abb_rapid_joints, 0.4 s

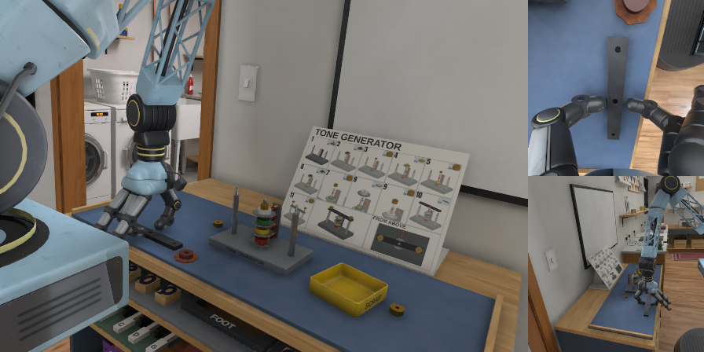R joints 9 39 40 129 -55 30 -102, 509 205 21, 1 -1 -100, -100 6 -1, 29, tips 0 -28 158, 30 125 157, 0 25 160, -30 125 157. Torso joints 521. Camera -99 -438 411, 84 48 -26, 52 -85 9
MoveAbsJ [8.9,39.5,39.6,128.9,-55.1,30.2,-102.1], vmax, fine, tool0;
g_MoveTo 29.5;
Set_thumb [0.0,-27.7,157.9];
Set_index [30.3,124.8,156.7];
Set_middle [0.0,25.1,160.2];
Set_ring [-30.3,124.7,156.8];
Set_torso [520.9];

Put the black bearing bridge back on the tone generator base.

MoveAbsJ [8.5,39.7,39.1,128.9,-55.3,29.9,-101.3], vmax, fine, tool0;
g_MoveTo 4.0;
Set_thumb [0.0,-23.0,156.6];
Set_index [30.3,122.3,159.2];
Set_middle [0.0,17.2,158.5];
Set_ring [-30.3,122.2,159.3];
